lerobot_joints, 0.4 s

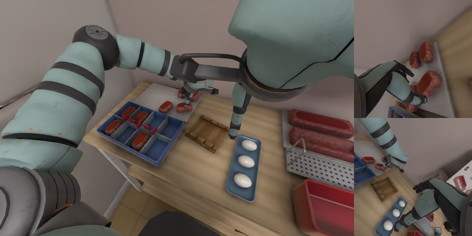R joints 142 44 -83 121 -113 101 -105, 343 22 302, 0 0 -100, 100 0 0, 81, tips 13 -10 103, 18 89 104, 3 90 105. L joints 107 49 -109 90 -138 96 -113, 577 239 74, -17 23 -96, -82 -58 1, 37, tips 13 -5 104, 12 -73 105, 5 -37 62. Torso joints 237. Base. Head 26 41. Camera 139 37 491, 58 33 -74, 43 -90 -6
{"right_j1.pos": 141.7, "right_j2.pos": 44.4, "right_j3.pos": -83.0, "right_j4.pos": 120.9, "right_j5.pos": -112.5, "right_j6.pos": 100.6, "right_j7.pos": -104.5, "right_grip.pos": 100, "right_thumb_x.pos": 12.6, "right_thumb_y.pos": -10.3, "right_thumb_z.pos": 103.3, "right_index_x.pos": 17.8, "right_index_y.pos": 89.0, "right_index_z.pos": 104.3, "right_middle_x.pos": 3.4, "right_middle_y.pos": 89.6, "right_middle_z.pos": 105.3, "left_j1.pos": 107.2, "left_j2.pos": 49.4, "left_j3.pos": -109.4, "left_j4.pos": 89.9, "left_j5.pos": -137.6, "left_j6.pos": 96.1, "left_j7.pos": -113.0, "left_grip.pos": 46, "left_thumb_x.pos": 12.5, "left_thumb_y.pos": -5.0, "left_thumb_z.pos": 104.4, "left_index_x.pos": 12.5, "left_index_y.pos": -73.0, "left_index_z.pos": 105.3, "left_middle_x.pos": 5.2, "left_middle_y.pos": -36.7, "left_middle_z.pos": 61.9, "t1.pos": 237.3, "forward.pos": 0.0, "left.pos": 0.0, "turn_left.pos": 0.0, "pan.pos": 25.9, "tilt.pos": 41.0}

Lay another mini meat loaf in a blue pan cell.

{"right_j1.pos": 141.7, "right_j2.pos": 44.5, "right_j3.pos": -83.0, "right_j4.pos": 120.9, "right_j5.pos": -112.5, "right_j6.pos": 100.6, "right_j7.pos": -104.5, "right_grip.pos": 100, "right_thumb_x.pos": 12.6, "right_thumb_y.pos": -10.3, "right_thumb_z.pos": 103.3, "right_index_x.pos": 17.8, "right_index_y.pos": 89.0, "right_index_z.pos": 104.3, "right_middle_x.pos": 3.4, "right_middle_y.pos": 89.6, "right_middle_z.pos": 105.3, "left_j1.pos": 105.5, "left_j2.pos": 48.9, "left_j3.pos": -109.3, "left_j4.pos": 89.7, "left_j5.pos": -138.9, "left_j6.pos": 94.1, "left_j7.pos": -111.4, "left_grip.pos": 47, "left_thumb_x.pos": 12.7, "left_thumb_y.pos": -4.2, "left_thumb_z.pos": 104.3, "left_index_x.pos": 12.5, "left_index_y.pos": -73.2, "left_index_z.pos": 105.3, "left_middle_x.pos": 5.2, "left_middle_y.pos": -36.7, "left_middle_z.pos": 62.0, "t1.pos": 237.3, "forward.pos": 0.0, "left.pos": 0.0, "turn_left.pos": 0.0, "pan.pos": 25.9, "tilt.pos": 40.9}
